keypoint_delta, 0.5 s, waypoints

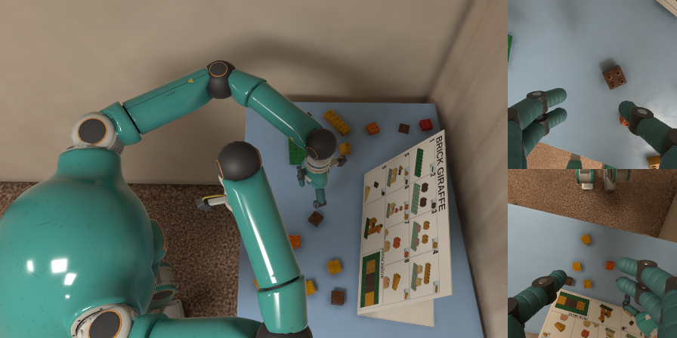R -36 899 410, 0 100 0, -25 0 97, 52, tips 0 -35 145, 12 33 146, -12 33 146. L 133 1141 609, -1 100 1, 33 1 -94, 54, tips 0 36 145, 12 -35 146, -12 -35 146. Base. Camera 1253, -2 86 51, 100 2 0

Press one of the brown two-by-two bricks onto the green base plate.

R500500500501500496499500504t500498500i500502500m500502500 L527536486506500497501500505t500501500i500498500m500498500
